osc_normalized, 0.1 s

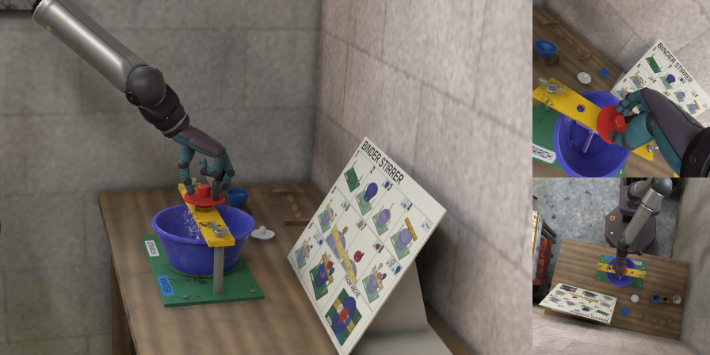R 539 -72 170, 1 -4 -100, 99 -15 1, 37, tips 15 21 124, 24 73 125, 6 73 125, -10 41 61, -21 39 55. Base. Camera -10 -1604 746, 39 87 -32, 92 -39 4

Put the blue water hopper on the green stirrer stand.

[0.003, 0.009, 0.054, 0.006, -0.005, 0.000, -0.31, 0.000, -0.013, 0.000, 0.000, 0.015, 0.000, -0.001, 0.014, 0.000, 0.000, 0.000, 0.000, 0.000, 0.003, 0.008, 0.000, 0.000, 0.000]
